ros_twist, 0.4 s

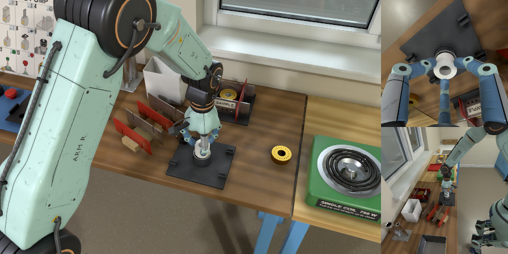R 455 59 899, 0 0 -100, 66 75 0, 37, tips 0 -24 147, 23 14 146, -24 15 146. Base. Camera -11 -336 1624, 50 47 -73, 67 -74 -2

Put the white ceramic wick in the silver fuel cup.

twist: {linear: {x: 0.000, y: 0.000, z: -0.047}, angular: {x: 0.00, y: 0.00, z: 0.00}}
gripper: {position: 0.022}
thumb: {thumb_x: 0.000, thumb_y: 0.000, thumb_z: 0.000}
index: {index_x: 0.000, index_y: 0.000, index_z: 0.000}
middle: {middle_x: 0.000, middle_y: 0.000, middle_z: 0.000}
cmd_vel: {linear: {x: 0.000, y: 0.000}, angular: {z: 0.000}}
